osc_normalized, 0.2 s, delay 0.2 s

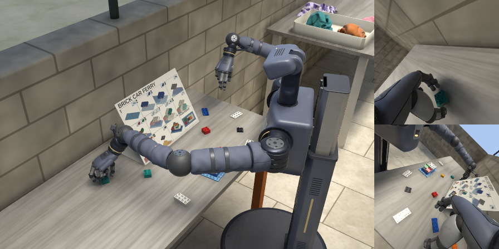R 358 -422 163, 0 0 -100, 18 98 0, 76, tips 15 1 124, 24 92 125, 7 92 125, -10 40 66, -22 39 59. L 737 255 30, 0 0 -100, -75 -66 0, 47, tips 15 -16 124, 24 -78 125, 6 -78 125, -10 -40 66, -21 -40 60. Base. Camera 70 1384 1177, 22 -79 -57, -96 -26 0

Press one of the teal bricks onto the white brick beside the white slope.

[0.000, 0.000, 0.000, 0.000, 0.000, 0.000, -0.59, 0.000, 0.000, 0.000, 0.000, 0.000, 0.000, 0.000, 0.000, 0.000, 0.000, 0.000, 0.000, 0.000, 0.000, 0.000, 0.000, 0.000, 0.000, 0.000, 0.000, 0.000, 0.01, 0.000, 0.000, 0.000, 0.000, 0.000, 0.000, 0.000, 0.000, 0.000, 0.000, 0.000, 0.000, 0.000, 0.000, 0.000, 0.000, 0.000, 0.000]
